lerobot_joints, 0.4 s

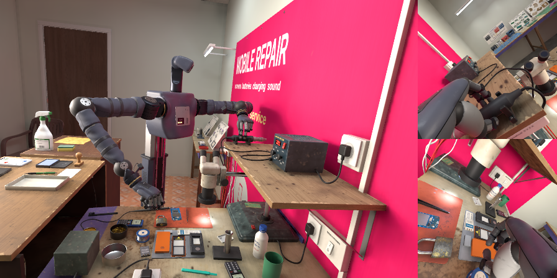R joints 65 97 -112 110 20 3 51, 380 -431 108, 16 7 -98, 90 39 18, 0, tips 17 36 106, 18 58 108, 6 43 74, -10 41 66, -21 39 60. L joints 94 49 -87 122 66 -44 37, 508 39 395, 22 -26 -94, -63 70 -34, 27, tips 17 -25 124, 25 -67 126, 5 -67 126, -11 -42 56, -22 -42 51. Torso joints 761. Base. Camera 1062 -1046 630, -56 80 -21, 80 59 9
{"right_j1.pos": 64.5, "right_j2.pos": 96.6, "right_j3.pos": -111.7, "right_j4.pos": 110.2, "right_j5.pos": 20.3, "right_j6.pos": 3.1, "right_j7.pos": 50.6, "right_grip.pos": 0, "right_thumb_x.pos": 17.4, "right_thumb_y.pos": 36.0, "right_thumb_z.pos": 106.3, "right_index_x.pos": 18.3, "right_index_y.pos": 57.5, "right_index_z.pos": 108.1, "right_middle_x.pos": 5.9, "right_middle_y.pos": 43.5, "right_middle_z.pos": 73.8, "right_ring_x.pos": -9.9, "right_ring_y.pos": 40.6, "right_ring_z.pos": 66.3, "right_little_x.pos": -21.4, "right_little_y.pos": 39.4, "right_little_z.pos": 59.7, "left_j1.pos": 94.4, "left_j2.pos": 49.3, "left_j3.pos": -87.0, "left_j4.pos": 121.9, "left_j5.pos": 65.6, "left_j6.pos": -43.5, "left_j7.pos": 37.1, "left_grip.pos": 28, "left_thumb_x.pos": 17.1, "left_thumb_y.pos": -25.1, "left_thumb_z.pos": 124.4, "left_index_x.pos": 25.2, "left_index_y.pos": -67.4, "left_index_z.pos": 125.7, "left_middle_x.pos": 5.0, "left_middle_y.pos": -67.2, "left_middle_z.pos": 126.0, "left_ring_x.pos": -10.5, "left_ring_y.pos": -42.5, "left_ring_z.pos": 56.0, "left_little_x.pos": -21.9, "left_little_y.pos": -41.6, "left_little_z.pos": 50.9, "t1.pos": 761.2, "forward.pos": 0.0, "left.pos": 0.0, "turn_left.pos": 0.0}

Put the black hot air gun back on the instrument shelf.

{"right_j1.pos": 64.6, "right_j2.pos": 96.6, "right_j3.pos": -111.8, "right_j4.pos": 110.2, "right_j5.pos": 20.4, "right_j6.pos": 3.1, "right_j7.pos": 50.6, "right_grip.pos": 0, "right_thumb_x.pos": 17.5, "right_thumb_y.pos": 36.1, "right_thumb_z.pos": 106.3, "right_index_x.pos": 18.1, "right_index_y.pos": 57.4, "right_index_z.pos": 108.1, "right_middle_x.pos": 5.8, "right_middle_y.pos": 43.6, "right_middle_z.pos": 74.0, "right_ring_x.pos": -9.9, "right_ring_y.pos": 40.6, "right_ring_z.pos": 66.3, "right_little_x.pos": -21.2, "right_little_y.pos": 39.4, "right_little_z.pos": 59.8, "left_j1.pos": 94.4, "left_j2.pos": 49.3, "left_j3.pos": -87.0, "left_j4.pos": 121.9, "left_j5.pos": 65.6, "left_j6.pos": -43.5, "left_j7.pos": 37.1, "left_grip.pos": 47, "left_thumb_x.pos": 16.2, "left_thumb_y.pos": -13.7, "left_thumb_z.pos": 123.5, "left_index_x.pos": 25.3, "left_index_y.pos": -80.5, "left_index_z.pos": 124.7, "left_middle_x.pos": 5.0, "left_middle_y.pos": -80.2, "left_middle_z.pos": 125.2, "left_ring_x.pos": -10.5, "left_ring_y.pos": -42.4, "left_ring_z.pos": 59.0, "left_little_x.pos": -21.9, "left_little_y.pos": -39.6, "left_little_z.pos": 54.9, "t1.pos": 761.2, "forward.pos": 0.0, "left.pos": 0.0, "turn_left.pos": 0.0}
